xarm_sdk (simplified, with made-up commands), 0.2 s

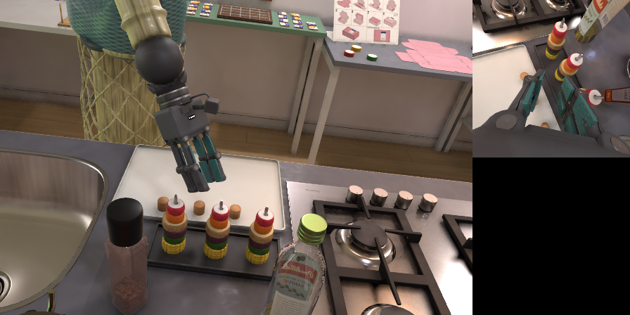R 937 -142 125, 53 21 -82, 38 -93 1, 34. Base. Camera 1475 -419 592, -70 44 -56, 47 88 11
arm.set_servo_cartesian([937.1, -142.4, 124.9, 179.4, -34.8, 22.6])
arm.set_gripper_position(258)
base.move(0.0, 0.0, 0.0)

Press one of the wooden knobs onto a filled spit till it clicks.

arm.set_servo_cartesian([901.6, -172.6, 104.1, 179.8, -34.6, 21.6])
base.move(-0.2, 0.0, 0.0)
